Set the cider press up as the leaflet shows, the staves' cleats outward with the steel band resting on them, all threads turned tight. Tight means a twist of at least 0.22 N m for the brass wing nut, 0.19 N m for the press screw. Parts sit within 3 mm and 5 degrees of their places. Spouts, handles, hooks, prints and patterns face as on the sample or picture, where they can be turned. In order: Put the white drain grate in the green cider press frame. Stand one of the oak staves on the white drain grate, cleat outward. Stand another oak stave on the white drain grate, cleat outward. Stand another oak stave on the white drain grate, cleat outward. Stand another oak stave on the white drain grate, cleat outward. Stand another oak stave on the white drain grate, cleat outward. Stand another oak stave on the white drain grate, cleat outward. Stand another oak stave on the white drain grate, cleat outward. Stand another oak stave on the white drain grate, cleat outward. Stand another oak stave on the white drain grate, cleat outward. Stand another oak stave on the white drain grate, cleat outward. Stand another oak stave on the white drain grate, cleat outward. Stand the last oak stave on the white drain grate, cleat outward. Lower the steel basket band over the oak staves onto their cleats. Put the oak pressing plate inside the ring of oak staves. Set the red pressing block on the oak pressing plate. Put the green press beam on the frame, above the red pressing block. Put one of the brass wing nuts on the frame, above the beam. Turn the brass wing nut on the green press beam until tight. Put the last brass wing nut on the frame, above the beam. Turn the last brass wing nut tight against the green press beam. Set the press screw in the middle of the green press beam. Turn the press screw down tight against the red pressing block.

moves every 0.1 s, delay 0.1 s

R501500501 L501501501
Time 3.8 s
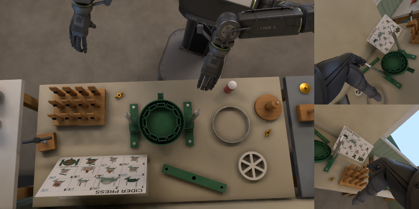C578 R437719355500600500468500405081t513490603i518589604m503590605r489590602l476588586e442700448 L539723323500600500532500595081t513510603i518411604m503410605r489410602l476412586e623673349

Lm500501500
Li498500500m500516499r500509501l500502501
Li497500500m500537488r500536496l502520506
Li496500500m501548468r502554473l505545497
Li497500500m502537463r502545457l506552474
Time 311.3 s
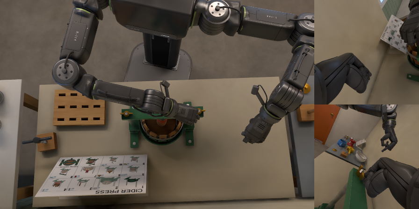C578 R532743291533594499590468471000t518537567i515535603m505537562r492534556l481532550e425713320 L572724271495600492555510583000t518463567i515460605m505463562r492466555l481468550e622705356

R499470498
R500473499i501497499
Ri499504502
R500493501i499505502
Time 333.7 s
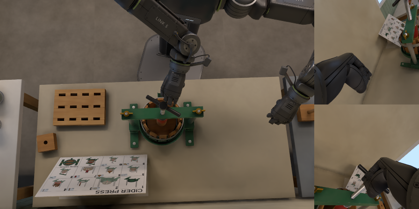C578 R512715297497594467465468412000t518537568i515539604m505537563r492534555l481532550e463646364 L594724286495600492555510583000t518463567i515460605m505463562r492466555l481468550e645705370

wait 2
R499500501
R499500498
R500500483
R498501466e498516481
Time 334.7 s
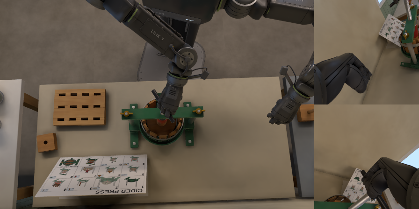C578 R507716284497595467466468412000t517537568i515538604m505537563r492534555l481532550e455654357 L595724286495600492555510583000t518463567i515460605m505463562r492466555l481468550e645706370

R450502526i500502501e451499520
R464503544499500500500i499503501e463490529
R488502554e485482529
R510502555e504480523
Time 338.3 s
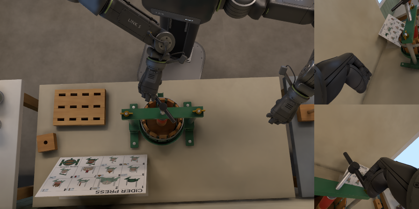C578 R499720303497594466466467412000t517537568i514543605m505537563r492534555l481532550e450649364 L594724286495600492555510583000t518463567i515460605m505463562r492466555l481468550e645705370

R546503474i500497499e543509478
R531503457e531515476
R508502449i500498500e508521476
R485503449i500499500
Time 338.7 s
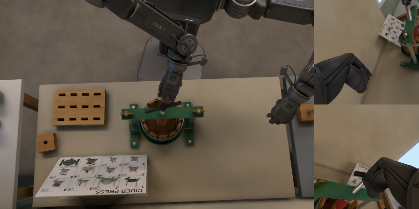C578 R513721295497594467465468412000t517537568i515539604m505537563r492534555l481532550e461653357 L594724286495600492555510583000t518463567i515460605m505463562r492466555l481468550e645705370

R462503461i500501500
R447503478i500502500
R444502503i499503501
R449502525i499502501
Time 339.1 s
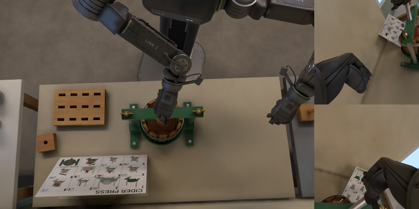C578 R502722283497594467466468412000t517537568i515537603m505537563r492534555l481532550e450657355 L594724286495600492555510583000t518463567i515460605m505463562r492466555l481468550e645706370

R466502544i499503501
R486502554i499500500
R511502554i500501500e510478520
R532502545e532477511
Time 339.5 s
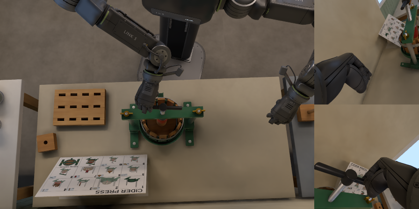C578 R492722295497594466466467412000t517537568i514542605m505537563r492534555l481532550e442654362 L594724286495600492555510583000t518463567i515460605m505463562r492466555l481468550e645706370

R548503526e548483499
R554503505i501496499e551495487
R549503481e545506480
R537503462i501495498e535514477
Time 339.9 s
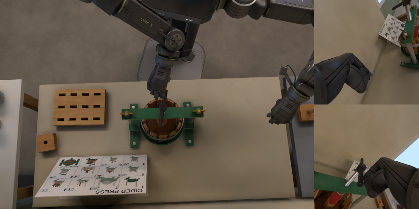C578 R506723303497594466465467412000t517537568i514542605m505537563r492534555l481532550e457650360 L594724286495600492555510583000t518463567i515460605m505463562r492466555l481468550e645705370

R515503451i500499499e515519477
R493502447e495522479
R469502456i499502501e476518488
R452502471i499503501e462512497
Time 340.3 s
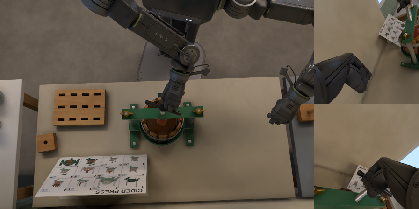C578 R512723288497594467465468412000t517537568i515537603m505537563r492534555l481532550e459657354 L594724286495600492555510583000t518463567i515460605m505463562r492466555l481468550e645705370

R444502495i499502501e451506508
R446502518i500499500e450500518
R460503539i500501500e459493524
R479503552i500498499e473488525
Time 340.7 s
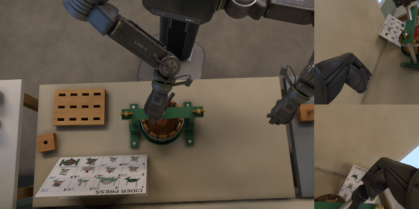C578 R495724285497594466466468412000t517537568i515538604m505537563r492534555l481532550e444657357 L594724286495600492555510583000t518463567i515460605m505463562r492466555l481468550e645706370

R504502555e501480521
R525502550i500499500e526476514
R542502531i500498499e544481502
R550503512i500497499e549492491
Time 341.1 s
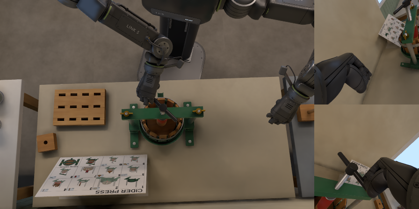C578 R496724302497594466466467412000t517537568i515539604m505537563r492534555l481532550e448651362 L594724286495600492555510583000t518463567i515460605m505463562r492466555l481468550e645706370

R544503496i501495498e541501486
R532502488e529505487
R520502485i501496498
R511501486
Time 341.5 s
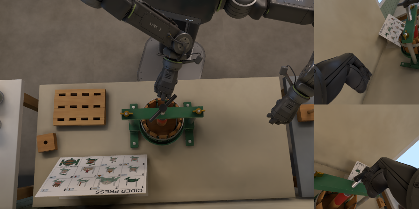C578 R510725301497594467465468412000t517537568i515535602m505537563r492534555l481532550e460652358 L594724286495600492555510583000t518463567i515460605m505463562r492466555l481468550e645705370

R507501489i500499500
R504501491
R503501493
R501500493
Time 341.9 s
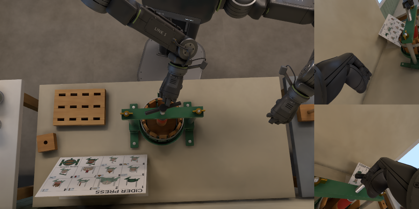C578 R512725297497594467465468412000t517536568i516532601m505537563r492534555l481532550e461653357 L594724286495600492555510583000t518463567i515460605m505463562r492466555l481468550e645705370

R500500494i499503501
R500500495i499504501
Ri499506502
R499500497i499506502
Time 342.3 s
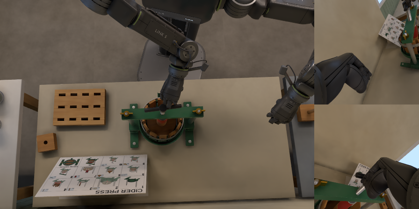C578 R513725296497594467466468412000t517535568i516532601m505537563r492534555l481532550e461654356 L594724286495600492555510583000t518463567i515460605m505463562r492466555l481468550e645706370

Ri498507502
Ri498507502
Ri498508503
Ri498509503
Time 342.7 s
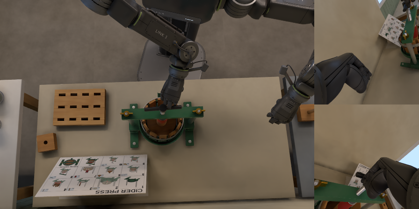C578 R513725296497594467466468412000t517535568i516533602m505537563r492534555l481532550e462654356 L594724286495600492555510583000t518463567i515460605m505463562r492466555l481468550e645705370

R499500502i498510503
R500500509i498511503
R500496513
R500489512i498510503
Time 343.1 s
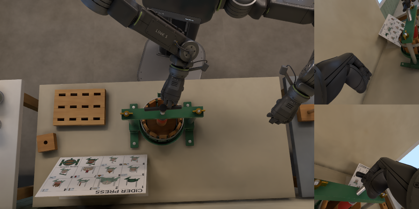C578 R513725297497594467466468412000t517536568i515538604m505537563r492534555l481532550e461653357 L594724286495600492555510583000t518463567i515460605m505463562r492466555l481468550e645705370

R500480509i499505501e496489513
R500472506i500501500e495487515
R499473503i500499500
R499482502i500501500
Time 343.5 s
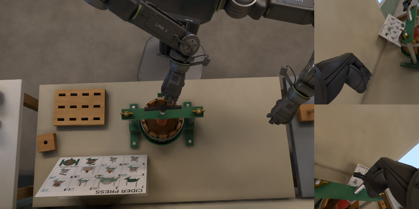C578 R513719299497594466465467412000t517537568i515540604m505537563r492534555l481532550e460650361 L594724286495600492555510583000t518463567i515460605m505463562r492466555l481468550e645705370

R499491501i500501500
hold
hold
Ri500501500
